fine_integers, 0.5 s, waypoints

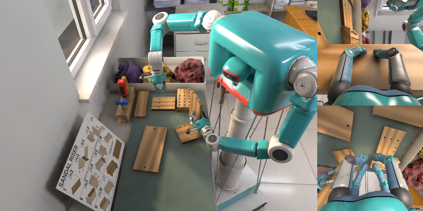R 345 -308 229, -5 -1 -100, -88 -47 4, 18, tips 0 -16 123, 15 0 123, 0 16 123, -16 0 123. L 230 -118 154, -14 -99 0, 70 -10 71, 19, tips 0 19 121, 20 0 122, 0 -14 122, -14 0 122. Base. Camera 755 663 1090, -27 -68 -68, -90 43 -7
34543,-30795,22851,26645,-16070,-597,1766,0,-1556,12311,1530,0,12310,0,1550,12342,-1578,0,12303,22997,-11784,15383,15368,5148,-7157,1886,0,1861,12132,1958,0,12222,0,-1366,12204,-1366,0,12151,0,0,0

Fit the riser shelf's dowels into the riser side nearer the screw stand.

23694,-32168,14585,26573,-16020,-902,1820,0,-1634,12333,1500,0,12335,0,1592,12355,-1589,0,12300,25561,-11010,21436,14705,8074,-9906,430,0,-1045,10001,-2209,0,8480,0,2580,8248,2493,0,8366,6,0,1
